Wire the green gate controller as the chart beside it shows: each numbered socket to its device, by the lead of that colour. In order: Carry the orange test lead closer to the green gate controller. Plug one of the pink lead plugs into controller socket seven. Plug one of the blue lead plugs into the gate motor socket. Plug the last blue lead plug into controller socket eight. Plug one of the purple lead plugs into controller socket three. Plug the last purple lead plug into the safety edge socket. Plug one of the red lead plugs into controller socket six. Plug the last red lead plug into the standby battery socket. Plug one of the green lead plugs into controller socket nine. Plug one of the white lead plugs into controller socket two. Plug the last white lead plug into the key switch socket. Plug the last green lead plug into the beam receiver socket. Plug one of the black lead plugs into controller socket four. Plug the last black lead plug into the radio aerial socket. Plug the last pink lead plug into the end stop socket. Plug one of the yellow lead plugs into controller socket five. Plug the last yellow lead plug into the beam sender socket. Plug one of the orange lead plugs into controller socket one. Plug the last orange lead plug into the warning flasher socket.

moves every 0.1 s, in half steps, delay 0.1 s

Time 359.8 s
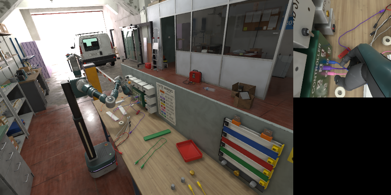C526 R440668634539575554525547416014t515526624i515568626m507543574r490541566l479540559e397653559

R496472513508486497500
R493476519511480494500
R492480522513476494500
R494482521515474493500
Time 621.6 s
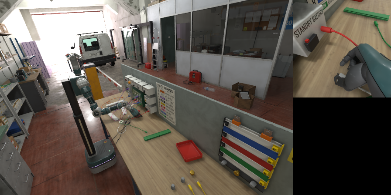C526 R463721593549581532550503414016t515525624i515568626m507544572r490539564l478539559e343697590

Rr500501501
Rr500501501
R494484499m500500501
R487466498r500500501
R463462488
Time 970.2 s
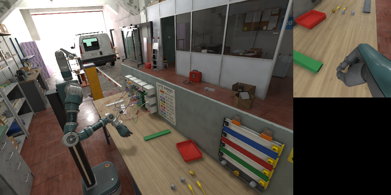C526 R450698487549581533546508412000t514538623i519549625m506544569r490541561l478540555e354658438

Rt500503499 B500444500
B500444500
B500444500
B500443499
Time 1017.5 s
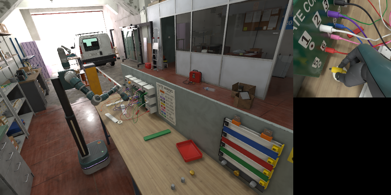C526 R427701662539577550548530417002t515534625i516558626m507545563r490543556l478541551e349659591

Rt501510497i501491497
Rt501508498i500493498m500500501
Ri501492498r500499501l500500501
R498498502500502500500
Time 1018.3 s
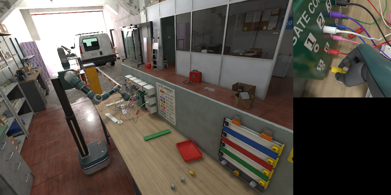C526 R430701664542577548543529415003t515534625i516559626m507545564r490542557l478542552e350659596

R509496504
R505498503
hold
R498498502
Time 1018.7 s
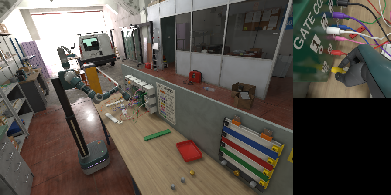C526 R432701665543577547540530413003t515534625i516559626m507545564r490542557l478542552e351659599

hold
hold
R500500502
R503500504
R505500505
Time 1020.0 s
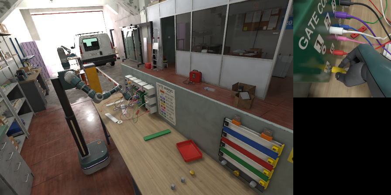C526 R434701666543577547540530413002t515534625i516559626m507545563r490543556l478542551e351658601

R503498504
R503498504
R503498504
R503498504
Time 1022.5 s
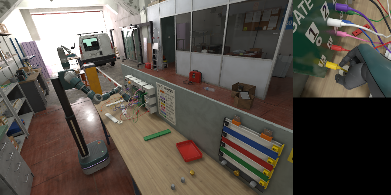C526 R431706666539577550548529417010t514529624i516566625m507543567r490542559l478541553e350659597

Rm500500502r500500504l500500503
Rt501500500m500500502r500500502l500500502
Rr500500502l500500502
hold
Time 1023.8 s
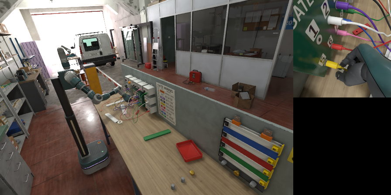C526 R431706666539577550548529417000t515537624i516556626m506544574r490540566l478539559e350659597

Rt499504500i500495499
Rt500504500i501494499
R496498499t500505500i501495499
R495494495t501507500
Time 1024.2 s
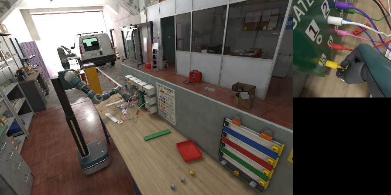C526 R431706666539577550548529417000t515540625i517552626m506544574r490540566l478539559e350659597

R495492495t500507499i500495498
R498492498t501505498
R502494502t501514495i502487495m500500498r500501498l501500499
R505496505t502518494i503485494m500500497r500500497l501500497
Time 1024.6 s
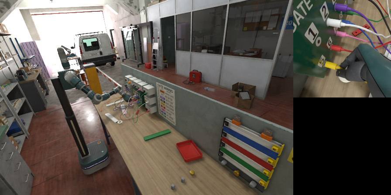C526 R431705666539577550548529417000t515540626i517550625m506544574r490540566l478539559e350659596

R507498507t501515496i502489496m500500497r500500497
R508498509t502517495i502488495m500500497r500500497l501500497
R510498510t502519494i501486494m500500497r500500497
R512498510t504521493i503484493m500500497r500500497l500500498
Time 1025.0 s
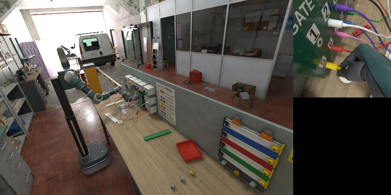C526 R432705666539577550548529417000t512541626i517550625m506544570r490540562l479539556e350659597

R510498508t504521493i501481492m500500497r500500497l500500498
R508494513t504520493i499481491m500500497l500500498
R506496509t507520493i503480491m500500497r500501497l500501498
Rm500500497l500501498
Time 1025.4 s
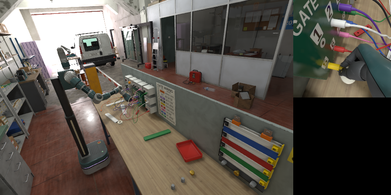C526 R433706667539577550548529417000t508545625i517549625m506545567r490540559l479540553e351659599

Rm500500497
Rr500501499l500501499
Rm500500497
Rm500500498
R501494508t508512496i502488495m500499500r500500501l500500501
R501494506t507496499i500504499m500500502r500500504l500499503
R501496506t507483500i498515500m500499505r500499508l501498507
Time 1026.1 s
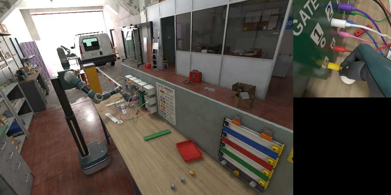C526 R433706667539577550548529417000t508545624i517550625m506546565r490541557l478541552e351659599

R501494504t507481500i498518500m500500506l500499504
R494484499t503486500i498514501m500499504
R489468494m500500502r499500503l500500502
R477456488503500495500m500500502
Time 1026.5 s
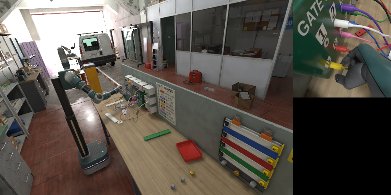C526 R434704668539577550548529417012t515528624i515566625m506545571r490540565l478540557e351658599

R466450482506500491500m500500502r500500501e492500455
R457452477508500486500e486502444
R455456476509500484500m500499501l500500501e480504443
R460466481508500486500m500499501e479504453
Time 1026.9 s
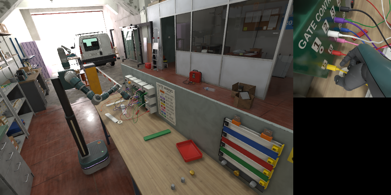C526 R428695664544573553550529418015t515526624i515568625m506545573r490540567l478540559e349659590

R469474485506500489500
R482484493
R494494499502500498500
R498498502
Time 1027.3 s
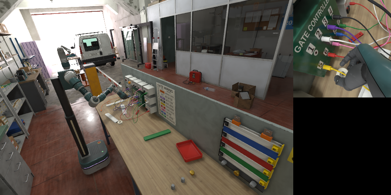C526 R422689660549567556552529420014t515526624i515568625m506544574r490540566l478539560e345659582

hold
R494498501t500501500i500498500
R480484502496498503500t501502500i501496499r500500499
R462466505493494505500t501507499i501492498m500500498r500500498l501500498
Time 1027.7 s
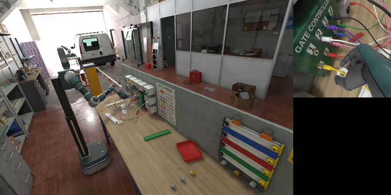C526 R422689661549566556552529420014t515526624i515567626m506544574r490540566l478539560e345659582

R443446508489490508500t500499500i500499500m500500501r499500500l501500500
R425436513487486508500t500503499i500497499m499500500r500500499
R417438527485482509500t499498501i499503501m500500501r500500501e518490509
R414450544485480507500t500503500i500498500e519494527
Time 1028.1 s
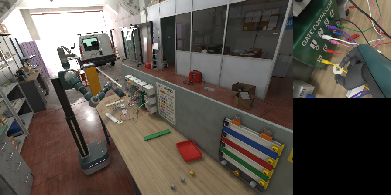C526 R411680662542572554556526421009t515529624i516563625m506543574r490540566l479539559e346658582

R420472563486476502500t501508498i501494498m500500497r500500498l500500498e514502544
R425492579489474498500t500499500i500502500m500500501r500500501l500499500e506510554
R432506587491476496500m500500501r500500501e500512559
R437516591493476493500r500500501l500500501e497512562
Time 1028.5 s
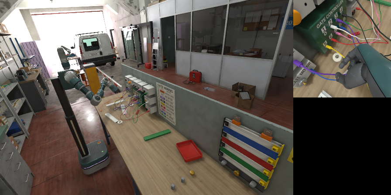C526 R394673674532578553568520429003t516534623i516560624m506543572r490540565l479539558e349659590

R441522592493476493500e495512562
R445530591493476493500e493512560
R457540591495476493500e490510557
R467552589497476492500e489508553
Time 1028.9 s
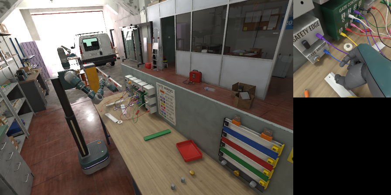C526 R382678693527580554580513441011t515528624i515565625m506544574r490540566l479539559e348661603

R481562585497478492500e488506547
R490570581497480494500e488504547
R499578575497480496500e488502545
R503580573499480496500e488502545
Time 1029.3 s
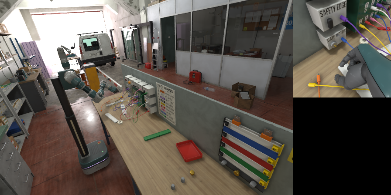C526 R378691711522581555588507454011t515528624i515565625m506544574r490540566l479539559e345663614

R506576566499484496500e488500545
R504568558499486496500e488498547
R504552546499488496500
R504536532500492498500
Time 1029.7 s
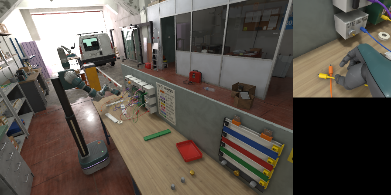C526 R378707725517581556594504465011t515528624i515565625m506544574r490540566l479539559e342663624

R500518514
R499506504
hold
hold
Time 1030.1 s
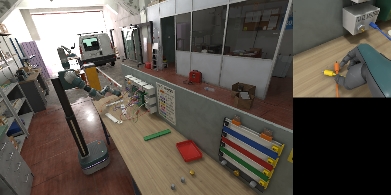C526 R379712729516581557595503468011t515528624i515565625m506544574r490540566l479539559e341663628

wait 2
R502500514498496500500
R507500529494494501500
R510504545490492500500
R511512549490492500500
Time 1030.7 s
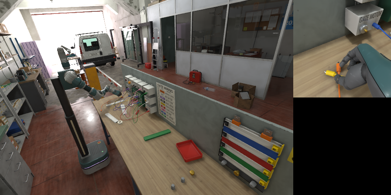C526 R380712732514582556595503471011t515528624i515565625m506544574r490540566l479539559e341661631

R506530531
R500544510498498500500e497488527
R497542492498500500500e504492511
R498524488e507494503
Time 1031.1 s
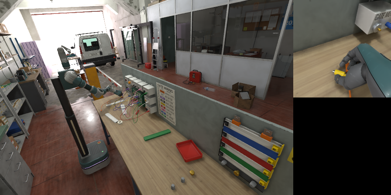C526 R381718739512585552597502474011t515528624i515565625m506544574r490540566l479539559e340658640

R496516491e506496499
R495510497e505494503
Re503496506
R498500500
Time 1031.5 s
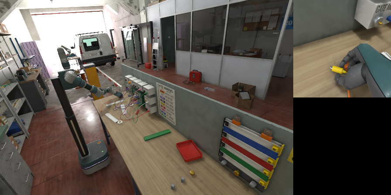C526 R381723737512585552597502474011t515528624i515565625m506544574r490540566l479539559e341657640

hold
hold
hold
hold
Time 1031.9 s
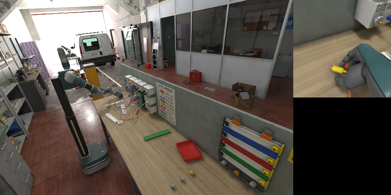C526 R381723737512585552597502474011t515528624i515565625m506544574r490540566l479539559e341657640

R500500498
hold
hold
hold
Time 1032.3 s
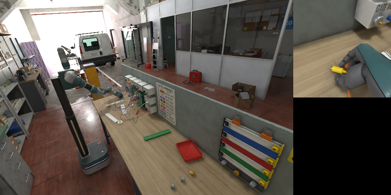C526 R382723737512585552597502474011t515528624i515565625m506544574r490540566l479539559e341657640

hold
R498502498i499500501
hold
hold
hold
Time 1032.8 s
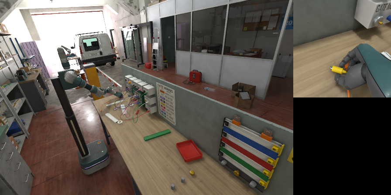C526 R382723737512585552597502474011t515528624i515565626m506543574r490540566l479539559e341657640

hold
Rt500504501i500494500
hold
Rt500505500i501493499
Rt500506499i501492499
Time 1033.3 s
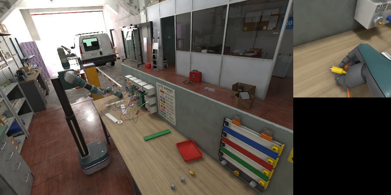C526 R382723737513585552597502474007t515531625i515562626m506543574r490540566l479539559e341657640

Rt500503499i501496499
R496502501t500506498i501494498
Rt501510497i502491496m500500497r500500497l500500498
Rt501513496i502488496l501500497
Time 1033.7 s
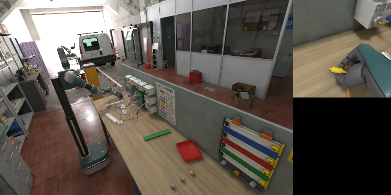C526 R382723737512585552596502474003t515532625i516558626m506543574r490540566l479539559e341657640

Rm500500497r500500497
Rm500500497r500500497l501501497
Rm500500497r500500497
hold
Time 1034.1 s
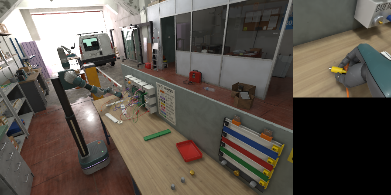C526 R381723737512585552597502474002t515533624i516558626m506544570r490540562l479539556e341657640

Rm500500497r500500497l500500498
R498488498t501514496i501487495m500500497l500500498
R497466496i502486495m500500497r500501497l500500498
R496438491505504503500t502512497i502488496m500500497l500501498
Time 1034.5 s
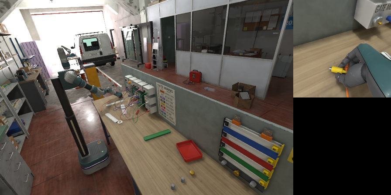C526 R381721737512585551596502474002t515533624i516558625m507544566r490540559l479540553e342657640

R494414479510508508500t501508498i501492498e533492459
R494404465515514514500t501507498i501493498m500501498r499501499l500501499e535494447
R496406454520520521500t501509497i501491497e530498442
R494412446523522524500t502510497i502489496r500502499e521504437
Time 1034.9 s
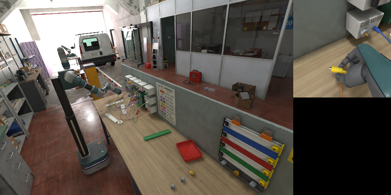C526 R381704731510581557594511467003t515533624i516558626m507544564r490541557l478541551e348656631

R494410444525524526500t502512497i502488496e515504438
R494412444525526528500t502514496i502487495r500501499e510504443
R494412444525526528500t501515495i502486494e507504448
R498414443525526528500e506504452
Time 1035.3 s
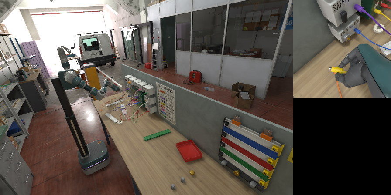C526 R380685720507572569582535456002t516533624i516557625m507545563r490543556l478541551e351657618

R506416440525526528500i502487495e504502453
R520420440525526528500e506498454
R534426439525526528500e507494458
R546434439523524528500e509492462
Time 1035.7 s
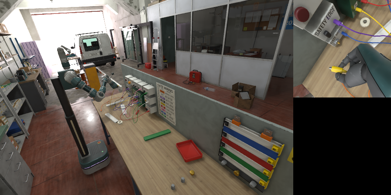C526 R383667708507559580564559451002t515534624i516558625m507545563r490543556l478541551e352657608

R552438440521524527500t502512496i502488496m500500499e510490466
R559442443521522525500t501507498i501493498e511488472
R564444448520522523500t501506498i501494498m500500501e514484477
R570456459516520522500t501506499r500500501l500500501
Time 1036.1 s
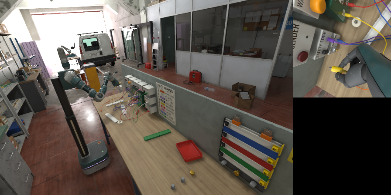C526 R395654695511548587543577453003t515534624i516558625m507545563r490543556l478541551e354656601

R573472479509518517500
R566488496504514511500m500500501
R548500508501508506500
R526502508
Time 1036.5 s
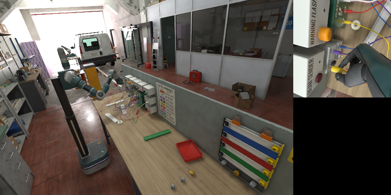C526 R410649691516544589528584454003t515533625i516558625m507545564r490543557l478541552e358652602

R509500504
hold
hold
hold
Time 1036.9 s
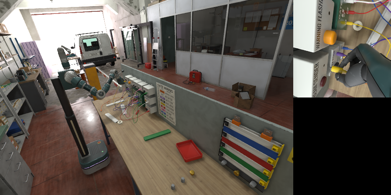C526 R413649692517544588528584453003t515533625i516558625m507545564r490543557l478541552e359651603

hold
R494500501
R494500503
hold
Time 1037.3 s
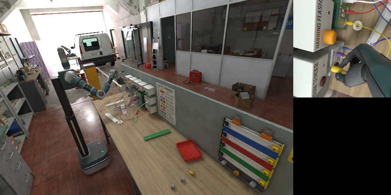C526 R413650692517544588528584453003t515533625i516558625m507545564r490543557l478541552e359651603

hold
hold
hold
R500498502498506502500
R505498505497512505500
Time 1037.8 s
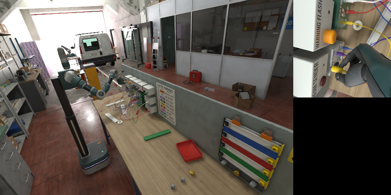C526 R413650693517544588528584453003t515533625i516558625m507545564r490543557l478541552e359651604

R507500507
R507500507
R505498505
R503498506
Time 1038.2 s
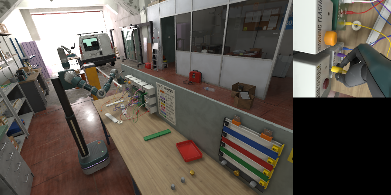C526 R415650694520545587523584451003t515533625i516558625m507545564r490543557l478541552e360650606

hold
hold
hold
R500498502
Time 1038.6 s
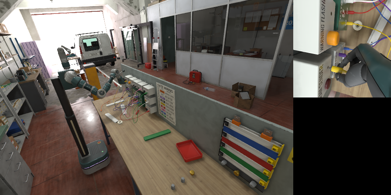C526 R415650694520545587523584451003t515533625i516558625m507545564r490543557l478541552e360650607

R503500504
R505500503
R503498504
hold
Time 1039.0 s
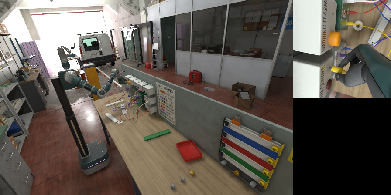C526 R417650695520545587523584451003t515533625i516558625m507545564r490543557l478541552e360649607

R498498502
Rt502507498i501493498
hold
Rt502509497i501491497m500500499
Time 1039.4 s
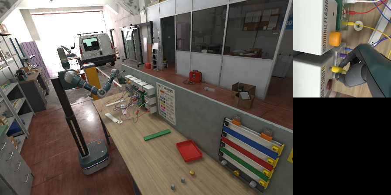C526 R417650695520545587523584451003t515534624i516559625m507545564r490543557l478541552e360649608

Rt502510497i502489497r500500499l501500499
Rt502511496i502487496
Rt503515495i503483494
R500498502t503518493i504481492m500500499
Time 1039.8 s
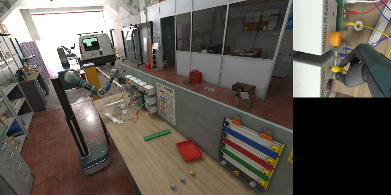C526 R417650695520545587523584451002t515534624i516558626m507545563r490543556l479541551e360649608

R501498504t503519493i504480492
R501498504
R503496506t503517494i500480491
Rt502518494
